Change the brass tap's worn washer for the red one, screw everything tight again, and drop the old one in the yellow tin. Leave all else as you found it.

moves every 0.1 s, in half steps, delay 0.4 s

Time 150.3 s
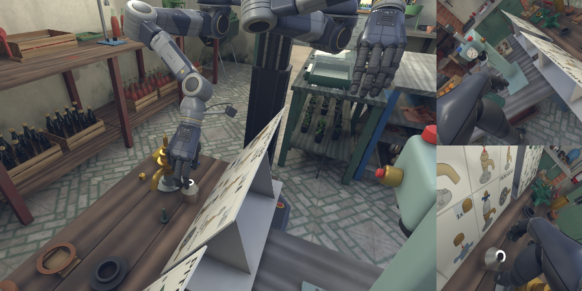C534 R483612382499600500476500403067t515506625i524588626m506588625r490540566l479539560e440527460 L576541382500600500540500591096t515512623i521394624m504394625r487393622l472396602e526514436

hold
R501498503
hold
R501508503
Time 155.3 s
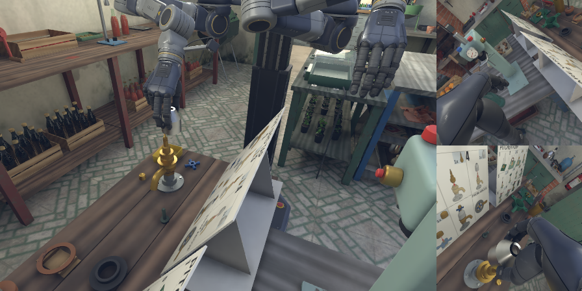C534 R469573394499600500476500403045t515516624i524576626m506575625r490543556l478542551e429513481 L576541382500600500540500591096t515512623i521394624m504394625r487393622l472396602e526513436

R501504503
hold
hold
R502502501
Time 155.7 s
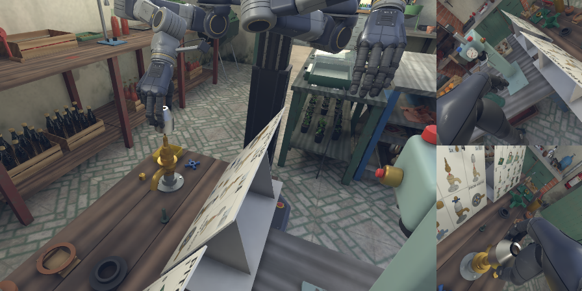C534 R465576398500600500476500403045t515516624i524576626m506575625r490543556l478542551e425518488 L576541382500600500540500591096t515512623i521394624m504394625r487393622l472396602e526513436

R501506498
R501510498
R502516501
R501524503
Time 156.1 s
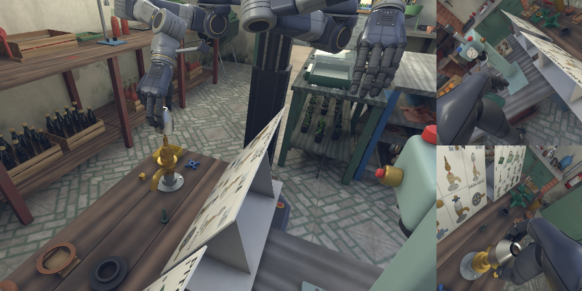C534 R465576398499600500476500403045t515516624i524576626m506575625r490543556l478542551e425518488 L576541382500600500540500591096t515512623i521394624m504394625r487393622l472396602e526513436

R501532503
R504540502e498520495
R504544502e498524495
R502546501e498528495
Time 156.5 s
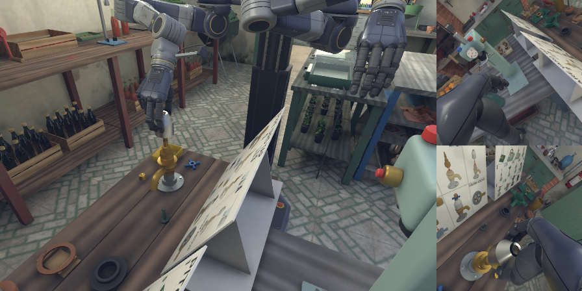C534 R464581397499600500476500403045t515516624i524576626m506575625r490543556l478542551e425520487 L576541382500600500540500591096t515512623i521394624m504394625r487393622l472396602e526513436

R502546501e502524492
R502544501
R502536501
R503528504
